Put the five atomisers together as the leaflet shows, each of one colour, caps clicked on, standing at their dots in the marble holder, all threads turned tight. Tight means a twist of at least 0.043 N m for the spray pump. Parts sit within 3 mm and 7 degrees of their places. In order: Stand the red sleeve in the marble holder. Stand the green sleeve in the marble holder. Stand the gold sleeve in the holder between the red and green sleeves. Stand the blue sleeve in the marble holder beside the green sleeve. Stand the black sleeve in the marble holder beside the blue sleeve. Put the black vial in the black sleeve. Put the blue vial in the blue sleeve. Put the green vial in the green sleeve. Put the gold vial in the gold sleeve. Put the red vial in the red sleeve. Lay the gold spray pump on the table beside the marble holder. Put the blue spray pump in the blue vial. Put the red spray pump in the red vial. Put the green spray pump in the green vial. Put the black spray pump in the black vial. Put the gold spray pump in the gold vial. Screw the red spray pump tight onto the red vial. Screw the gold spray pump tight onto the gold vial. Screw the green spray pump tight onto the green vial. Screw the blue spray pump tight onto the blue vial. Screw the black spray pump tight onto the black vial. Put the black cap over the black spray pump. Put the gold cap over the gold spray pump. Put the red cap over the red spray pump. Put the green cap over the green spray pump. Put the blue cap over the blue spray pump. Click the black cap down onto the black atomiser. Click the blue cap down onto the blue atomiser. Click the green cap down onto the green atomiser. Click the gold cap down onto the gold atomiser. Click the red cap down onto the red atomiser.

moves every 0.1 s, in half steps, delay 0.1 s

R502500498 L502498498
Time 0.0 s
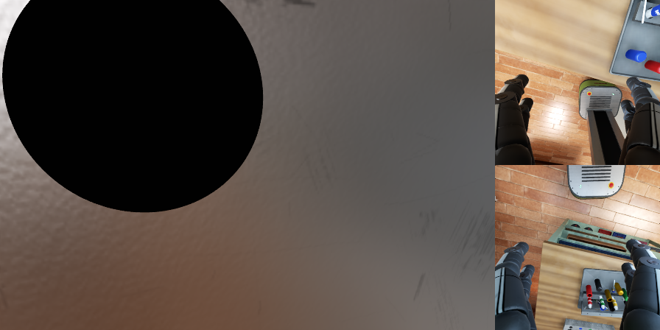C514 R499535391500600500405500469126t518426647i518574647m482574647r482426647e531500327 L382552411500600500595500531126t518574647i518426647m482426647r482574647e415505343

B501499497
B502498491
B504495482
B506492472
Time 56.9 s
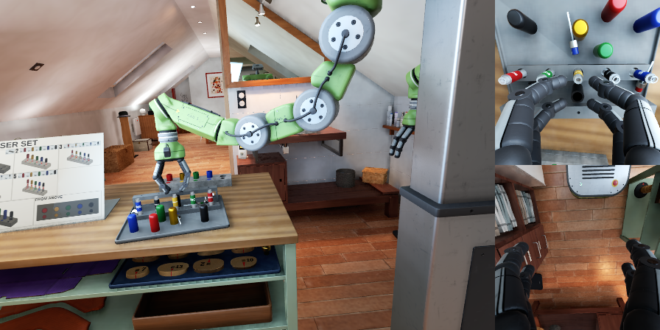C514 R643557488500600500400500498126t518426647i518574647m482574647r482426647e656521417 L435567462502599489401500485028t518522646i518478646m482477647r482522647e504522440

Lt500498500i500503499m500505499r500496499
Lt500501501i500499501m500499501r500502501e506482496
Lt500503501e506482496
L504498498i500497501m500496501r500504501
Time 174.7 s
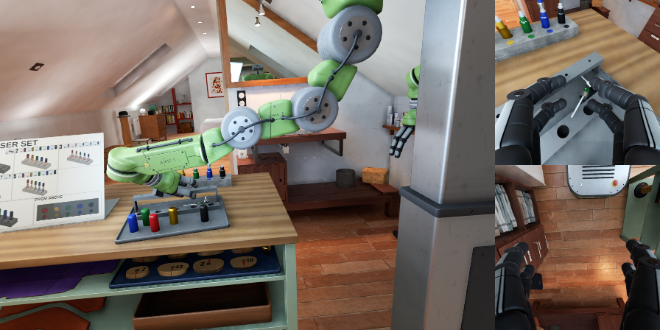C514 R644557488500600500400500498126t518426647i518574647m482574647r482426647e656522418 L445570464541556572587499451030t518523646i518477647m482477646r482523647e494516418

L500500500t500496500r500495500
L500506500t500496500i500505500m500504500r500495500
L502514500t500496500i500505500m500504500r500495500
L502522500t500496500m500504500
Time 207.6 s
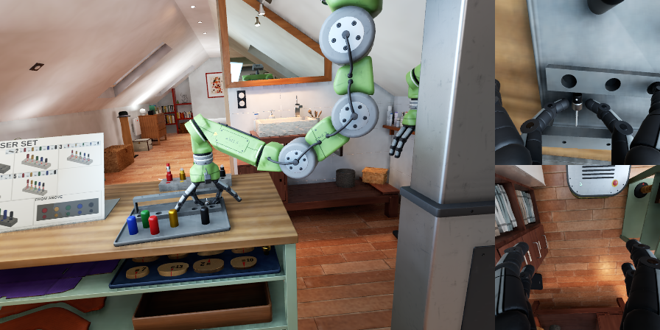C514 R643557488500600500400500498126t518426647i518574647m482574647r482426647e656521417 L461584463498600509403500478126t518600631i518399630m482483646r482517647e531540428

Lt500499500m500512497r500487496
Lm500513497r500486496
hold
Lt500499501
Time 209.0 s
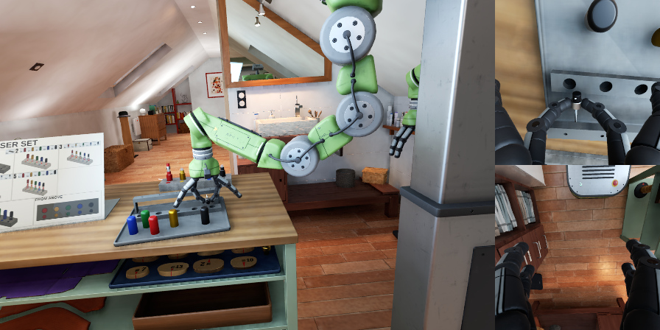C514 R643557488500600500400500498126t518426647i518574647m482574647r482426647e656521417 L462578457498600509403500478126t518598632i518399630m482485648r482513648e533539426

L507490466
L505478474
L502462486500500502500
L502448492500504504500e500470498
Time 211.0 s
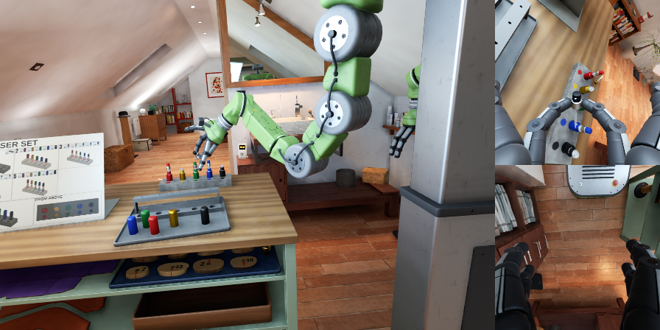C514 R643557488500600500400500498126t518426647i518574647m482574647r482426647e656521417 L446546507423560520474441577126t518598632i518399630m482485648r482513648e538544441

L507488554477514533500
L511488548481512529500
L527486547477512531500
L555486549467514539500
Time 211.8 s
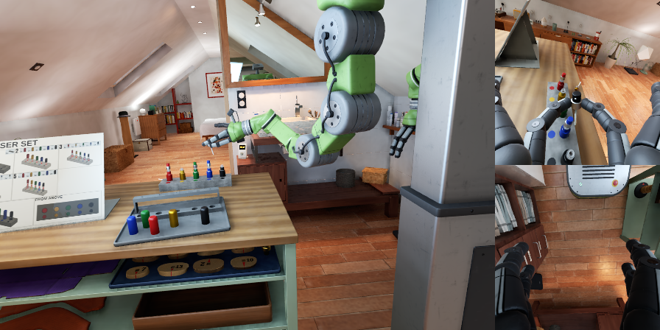C514 R644557488500600500400500498126t518426647i518574647m482574647r482426647e656521417 L461540530405521521517481597126t518598632i518399630m482485648r482513648e547540445

L536534507481502523500
L518536502488500514500
L506528500494500508500
L502514498
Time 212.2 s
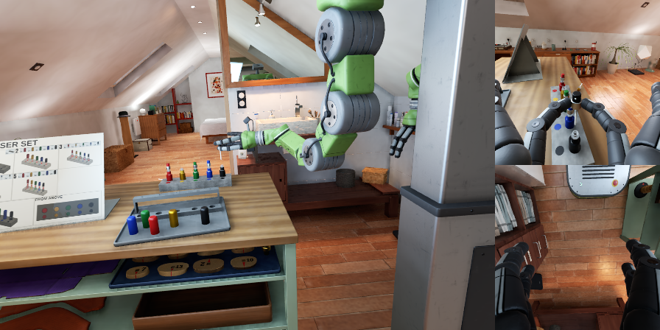C514 R644557488500600500400500498126t518426647i518574647m482574647r482426647e656521417 L469547532402507520520499598126t518598632i518399630m482485648r482513648e550543444

hold
hold
hold
L502506500
L504514502
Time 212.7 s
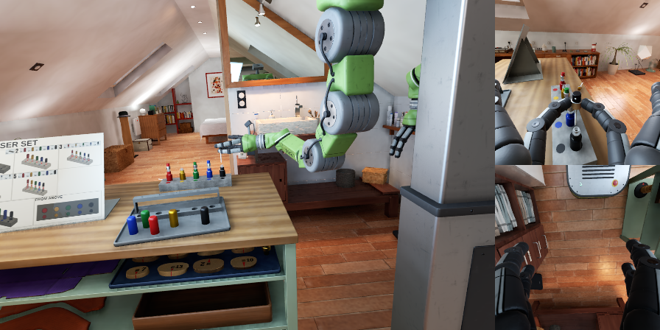C514 R644557488500600500400500498126t518426647i518574647m482574647r482426647e656521417 L470548532402507520520499598126t518598632i518399630m482485648r482513648e550543444

L504514502
L502514500
L500526498
L500538498
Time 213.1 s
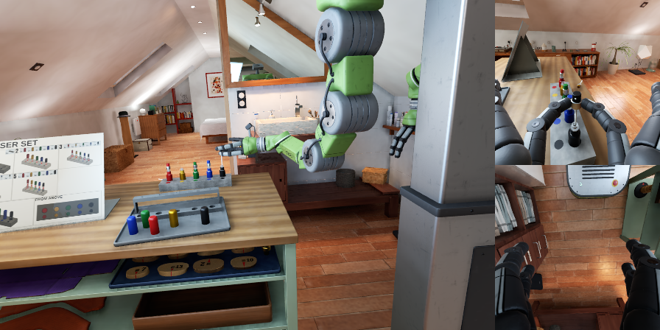C514 R644557488500600500400500498126t518426647i518574647m482574647r482426647e656521417 L470552532402507520520500598126t518598632i518399630m482485648r482513648e550543445

L500544498
L500540498
L500528498
L502514498
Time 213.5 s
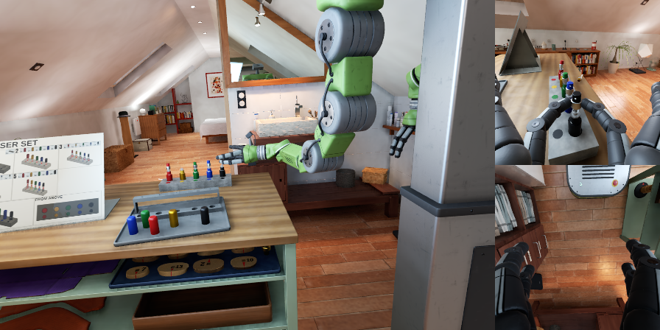C514 R644557488500600500400500498126t518426647i518574647m482574647r482426647e656521417 L470560532402507520520500598126t518598632i518399630m482485648r482513648e550544445

L502504498
hold
hold
Lt500501500m500491500r500510500
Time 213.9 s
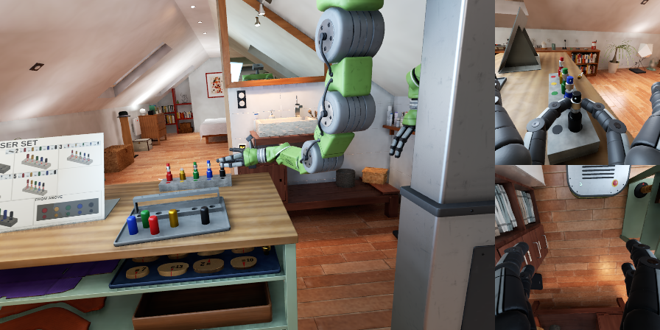C514 R644557488500600500400500498126t518426647i518574647m482574647r482426647e656521417 L470562532402507520520499598126t518598632i518399630m482485648r482513648e550544446

Lr500508499
Lt500502499m500491499
Lt500502498r500506499
Lm500500499r500502500
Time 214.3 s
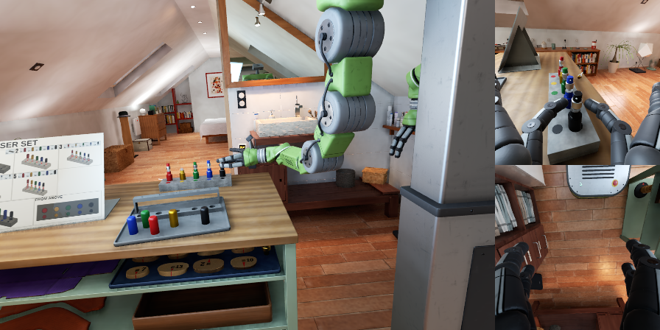C514 R644557488500600500400500498126t518426647i518574647m482574647r482426647e656521417 L470562532402507520520500598126t518600631i518399630m482478648r482519647e550544446

Lm500502499
Lt500499500
Lt500499501
Lt500499501
Lt500499501
hold
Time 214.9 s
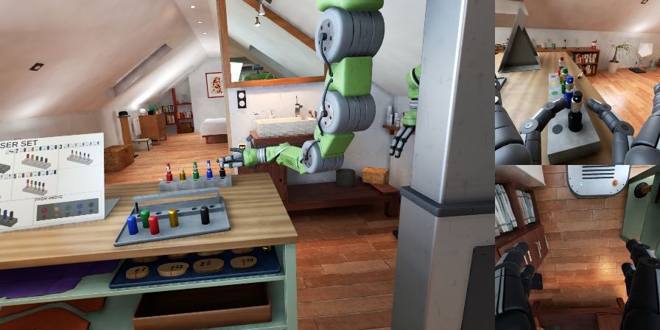C514 R644557488500600500400500498126t518426647i518574647m482574647r482426647e656521417 L470562532402507520520500598126t518600631i518399630m482478647r482521647e550544446

hold
Lt500469516i500532517
Lt500463515i500538516
Lt500466512i500534513
Lt500480503i500520504
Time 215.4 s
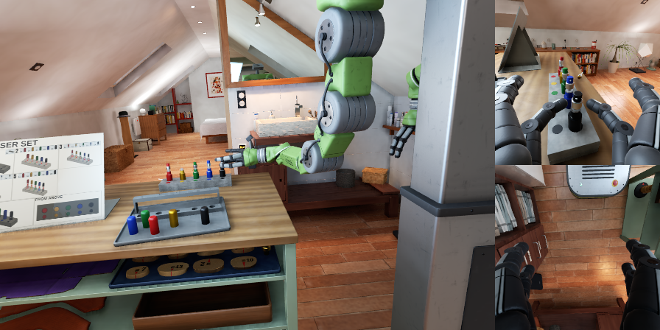C514 R644557488500600500400500498126t518426647i518574647m482574647r482426647e656521417 L470562532402507520520500598126t518570646i518428645m482478647r482521647e550544446

Lt500486500i500514501
Lt500486500i500513500
Lt500485500i500511500
Lt500485500i500512500
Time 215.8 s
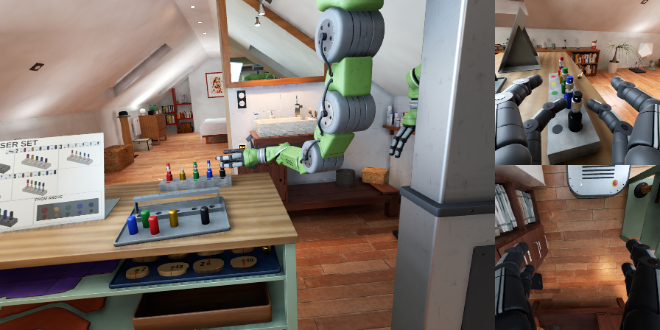C514 R644557488500600500400500498126t518426647i518574647m482574647r482426647e656521417 L470562532402507520520500598087t518550647i518447647m482478647r482521647e550544446

Lt500488500i500512500
Lt500488500i500512500
Lt500488500i500512500
Lt500488500i500512500
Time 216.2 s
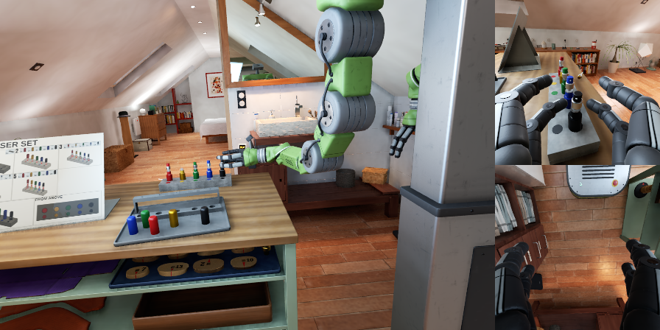C514 R644557488500600500400500498126t518426647i518574647m482574647r482426647e656521417 L470562532402507520520500598058t518534647i518460647m482478647r482521647e550544446

Li500512500
Lt500494500i500512500
Lt500496499i500504499m500505499r500495499
Lt500487496i500515496m500518494r500483494
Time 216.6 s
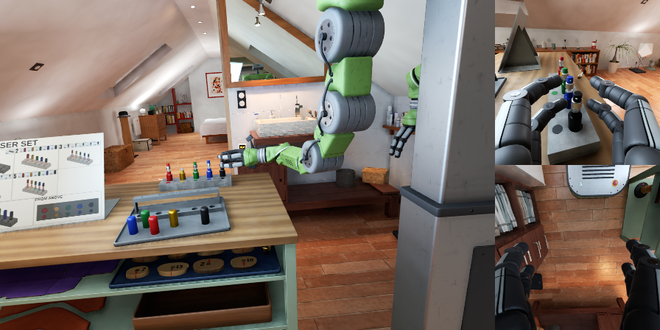C514 R644557488500600500400500498126t518426647i518574647m482574647r482426647e656521417 L470562532402507520520500598034t518523647i518474647m482478647r482521647e550544446

L508490496t500499500i500504500m500499500r500501500
L522474493i500503501m500495501r500505501
L526456493m500491502r500509502
L520442493m500496501r500504501
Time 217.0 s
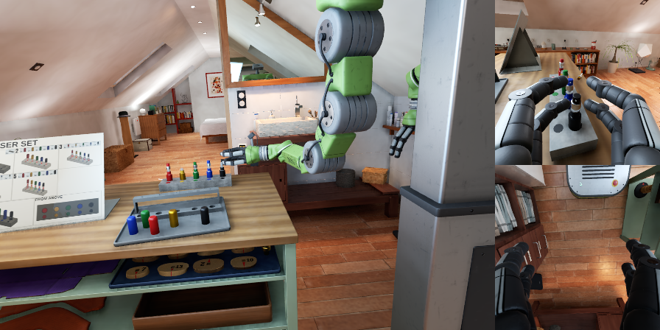C514 R644557488500600500400500498126t518426647i518574647m482574647r482426647e656521417 L473559532402507521521500598025t518520646i518479646m482481646r482519646e551544444

L512430496
L504426498
L500430498m500501500
L500438498
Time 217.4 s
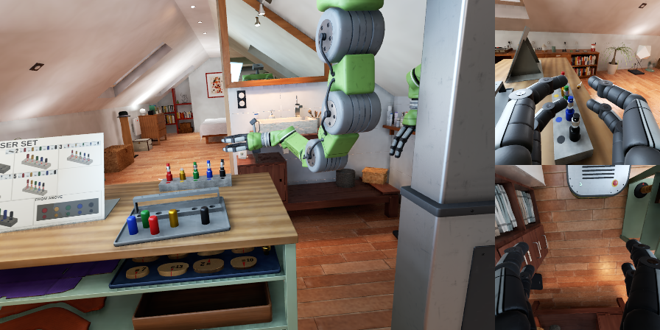C514 R644557488500600500400500498126t518426647i518574647m482574647r482426647e656521417 L475543531402507521521499598027t518521647i518479647m482478647r482522647e552542443

L500456498
L500478498
hold
hold
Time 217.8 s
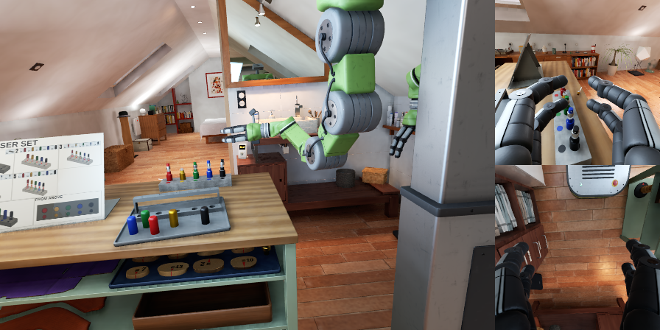C514 R644557488500600500400500498126t518426647i518574647m482574647r482426647e656521417 L475537531402507520520500598027t518521647i518479647m482479647r482522647e551541443

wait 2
L502498498 B501500500
B504499501
B509497503
B515495505
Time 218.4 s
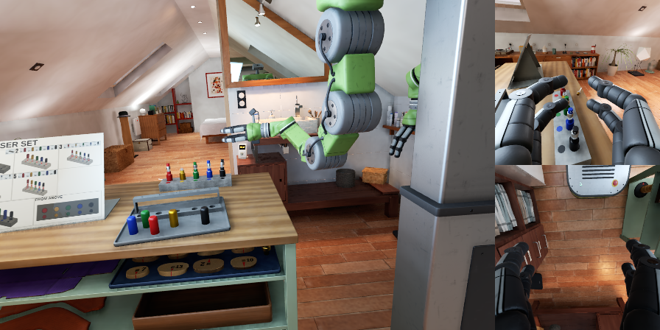C514 R644556490500600500400500498126t518426647i518574647m482574647r482426647e656521419 L475537532402507520520499598027t518521647i518479647m482479647r482522647e552541445

B520494506
B524493507
B528492508
B532491509
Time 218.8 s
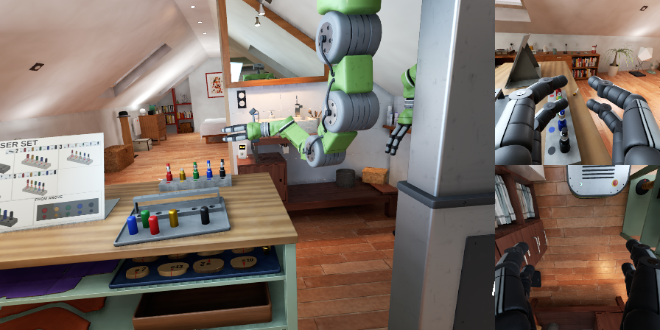C514 R644557499500600500400500496126t518426647i518574647m482574647r482426647e658521427 L475537539402507518518499598027t518521647i518479647m482479647r482522647e553541451

B536489511
B541488512
B544487513
B548487514
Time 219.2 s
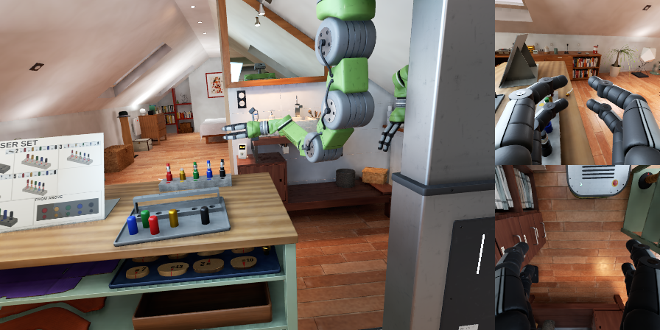C514 R645556517500600500400500493126t518426647i518574647m482574647r482426647e661521444 L474537550401507515515499599027t518521647i518479647m482479647r482522647e556541465

B550486515
B553485516
B555484516
B558483517
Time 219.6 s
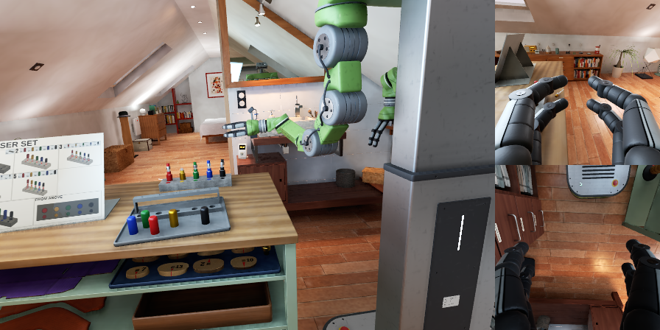C514 R646557542500600500401500488126t518426647i518574647m482574647r482426647e665521469 L473537567401507510510500599027t518521647i518479647m482479647r482522647e558541485

B559483517
B561483518
B562483518
B562482519
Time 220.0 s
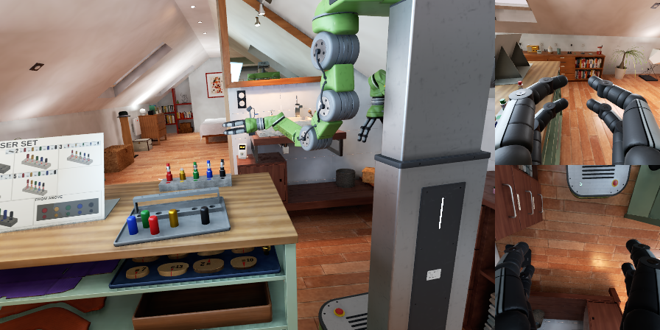C514 R645557570500600500401500483126t518426647i518574647m482574647r482426647e667521498 L471537586400507505505500600027t518521647i518479647m482479647r482522647e560541508

B562482519
B562483518
B561483518
B560483518
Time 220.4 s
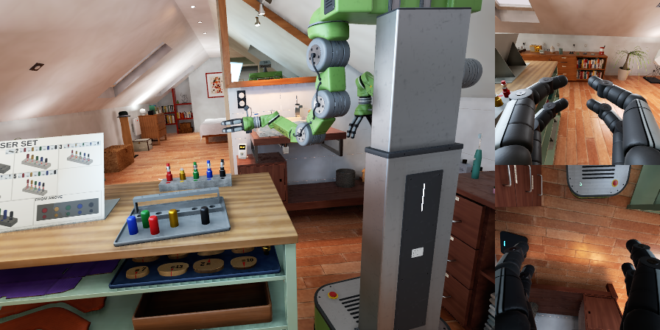C514 R642557599500600500403500477126t518426647i518574647m482574647r482426647e669521529 L468537606400507499499500600027t518521647i518479647m482479647r482522647e561541533

B559483517
B557484516
B554484516
B552485516
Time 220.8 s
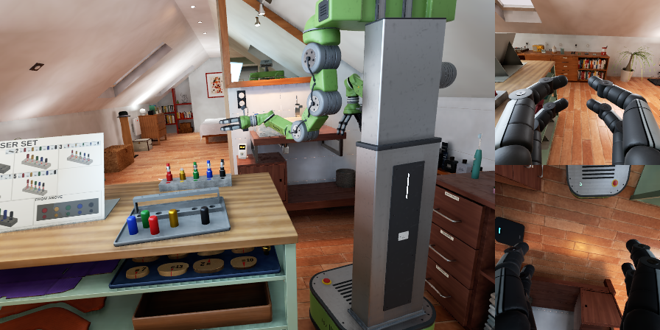C514 R637557630500600500404500472126t518426647i518574647m482574647r482426647e668521564 L463537626400507494494500600027t518521647i518479647m482479647r482522647e560541562

B550486515
B546487514
B543488513
B539489511
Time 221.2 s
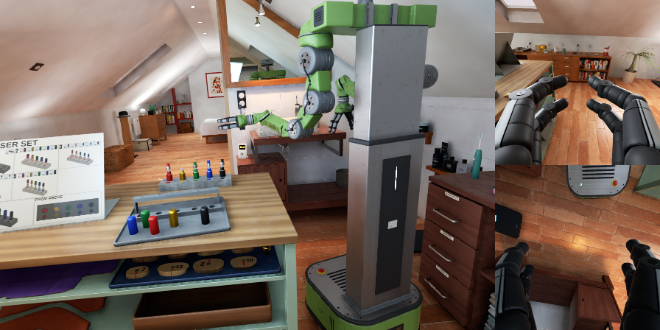C514 R633557652500600500405500467126t518426647i518574647m482574647r482426647e666521588 L459537641401507489489500599027t518521647i518479647m482479647r482522647e559541580

B536489510
B531491509
B527492508
B522494507
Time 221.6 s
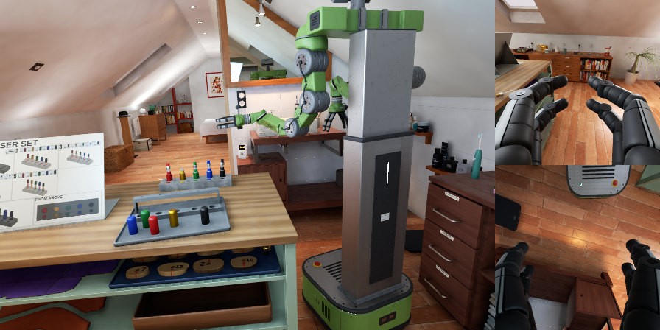C514 R629557667500600500406500465126t518426647i518574647m482574647r482426647e664521603 L456537651401507486486500599027t518521647i518479647m482479647r482522647e557542593

B517495505
B512496504
B508497502
B504499501
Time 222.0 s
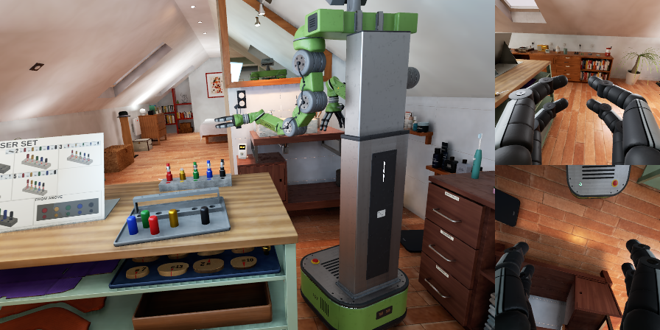C514 R627557673500600500407500464126t518426647i518574647m482574647r482426647e664521610 L454537654401507485485500599027t518521647i518479647m482479647r482522647e557542598

B504501504
B509502510
B517502518
B525503525
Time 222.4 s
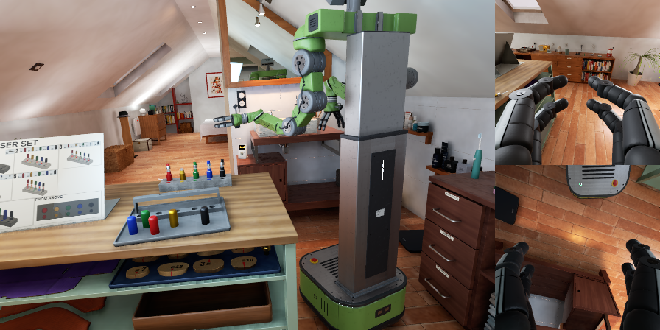C514 R625556674500600500408500462126t518426647i518574647m482574647r482426647e662521612 L452536652402507483483499599027t518521647i518479647m482479647r482522647e555541599

B532504531
B538505536
B543506542
B547508547
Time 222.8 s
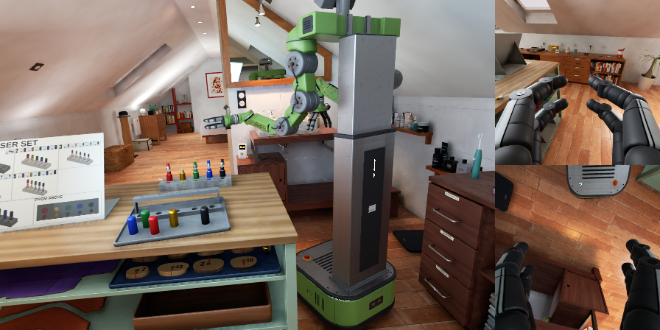C514 R607557688500600500412500453126t518426647i518574647m482574647r482426647e652521627 L437537649404507474473500596027t518521647i518479647m482479647r482522647e547541604

B551509552
B554509554
B556509556
B557510558
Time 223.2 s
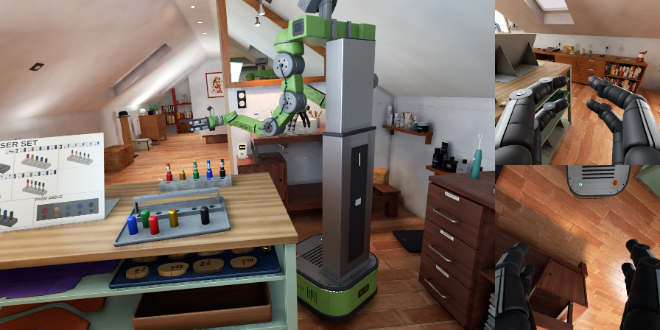C514 R577557703500600500420500439126t518426647i518574647m482574647r482426647e632521650 L415537637409507459459499591027t518521647i518479647m482479647r482522647e531541611

B558510558
B557509557
B555509556
B553509554
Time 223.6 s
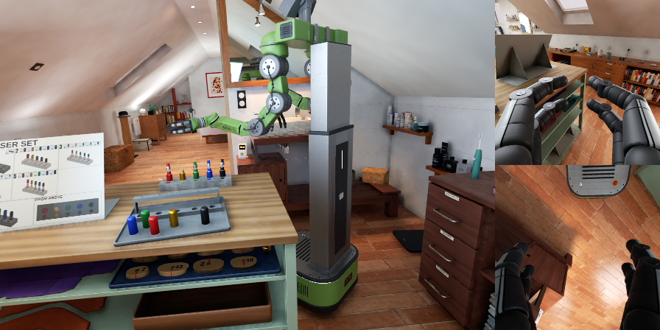C514 R541557714500600500432500426126t518426647i518574647m482574647r482426647e605521672 L394537622418507443443500582027t518521647i518479647m482479647r482522647e513541616

B550509550
B546507546
B541506541
B536505536
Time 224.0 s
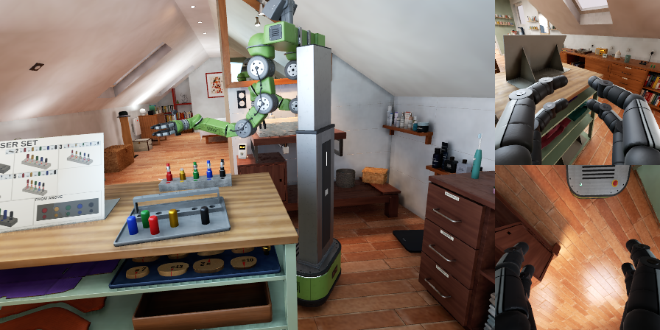C514 R507557719500600500445500416126t518426647i518574647m482574647r482426647e573521689 L376537603428507431430500572027t518521647i518479647m482479647r482522647e493542617

B530505530
B523503523
B516502516
L506496498 B509501509
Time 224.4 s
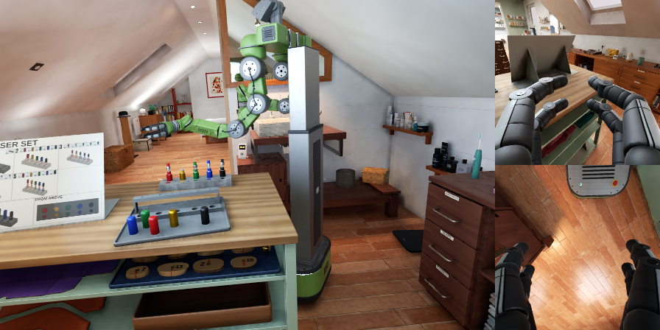C514 R491557719500600500452500412126t518426647i518574647m482574647r482426647e559521694 L370537594434507426425500567027t518521647i518479647m482479647r482522647e485542616

hold
hold
hold
hold
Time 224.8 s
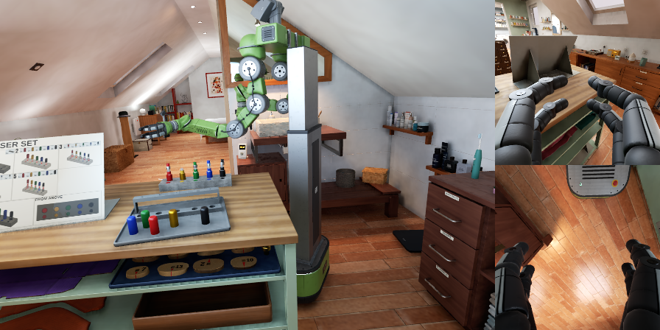C514 R491556719500600500452500412126t518426647i518574647m482574647r482426647e558521694 L370537593434507425425499566027t518521647i518479647m482479647r482522647e484542616

hold
hold
B501500503
B503499509
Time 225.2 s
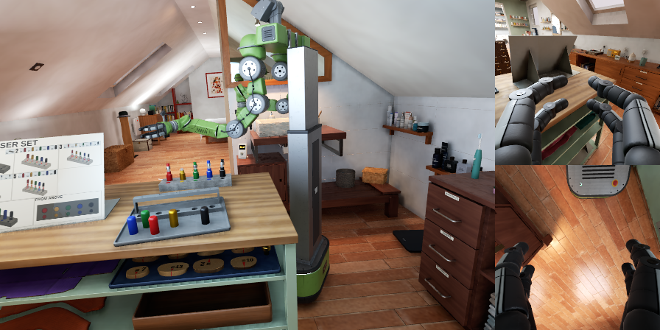C514 R490557719500600500452500412126t518426647i518574647m482574647r482426647e558521694 L369537593434507425425500566027t518521647i518479647m482479647r482522647e484541616

B506497516
B509496523
B512495529
B514495535
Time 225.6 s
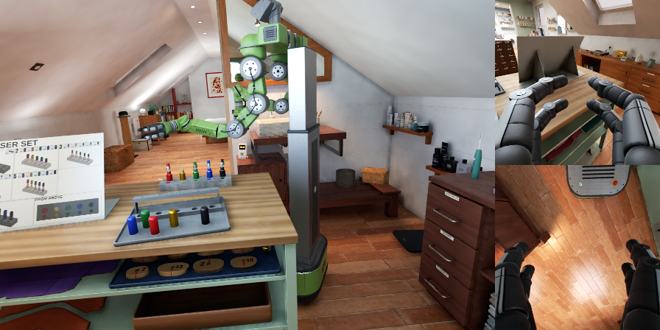C514 R484557718500600500457500410126t518426647i518574647m482574647r482426647e554521697 L371537585438507422421499562027t518521647i518479647m482479647r482522647e484541615

B516494542
B519493548
B521492553
B523492559
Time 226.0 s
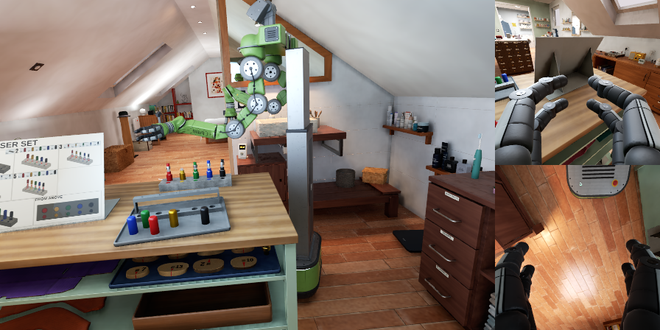C514 R469557714500600500470500405126t518426647i518574647m482574647r482426647e542521702 L374537568449507414414499551027t518521647i518479647m482479647r482522647e482541613

B524492564
B526491567
B528490571
B530490575
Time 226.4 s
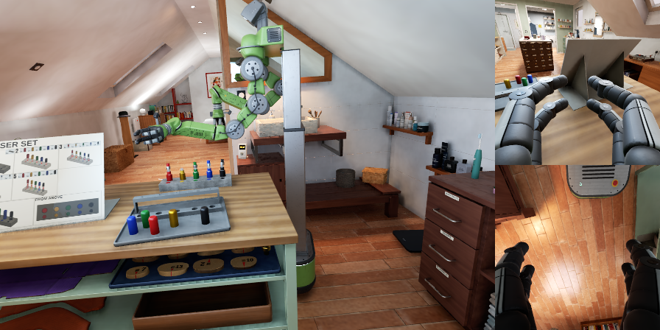C514 R449557705500600500489500401126t518426647i518574647m482574647r482426647e523521708 L384537543467507406406500533027t518521647i518479647m482479647r482522647e481541609

B531490578
B531490580
B532489582
B533489583
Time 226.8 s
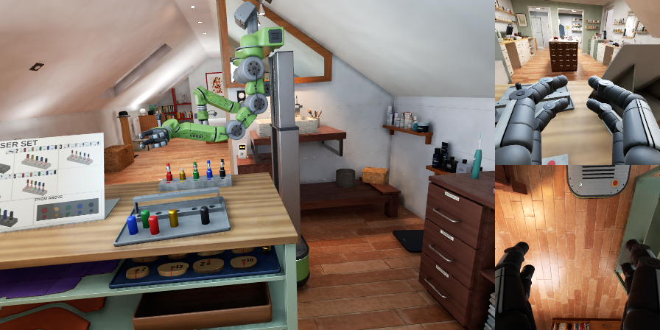C514 R426557689500600500513500401126t518426647i518574647m482574647r482426647e499521709 L402537517490507401400500510027t518521647i518479647m482479647r482522647e481541603

B533489585
B533489585
B533489584
B533489583
